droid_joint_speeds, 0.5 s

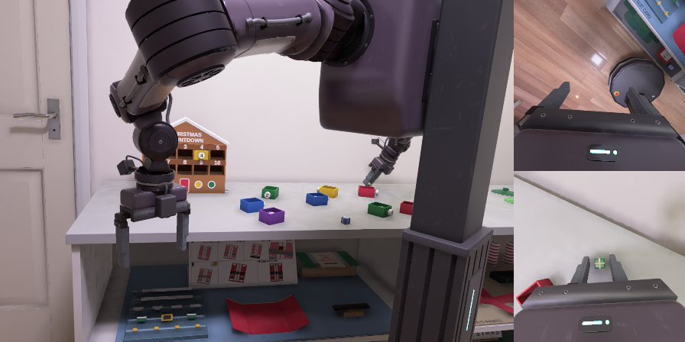R joints 61 77 -119 43 -1 34 -82, 427 -742 32, 53 -2 -85, -5 -100 0, 36. L joints -51 74 29 124 -75 -22 110, 271 387 72, 0 0 -100, 0 -100 0, 110. Torso joints 766. Base. Camera -323 771 372, 66 -72 -20, -73 -68 6

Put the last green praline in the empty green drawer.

[-0.10, -0.06, 0.03, -0.08, 0.08, 0.01, 0.07, 0.84, 0.00, 0.00, 0.00, 0.00, 0.00, 0.00, 0.00, 0.00, 0.000, 0.000, 0.000, 0.000]
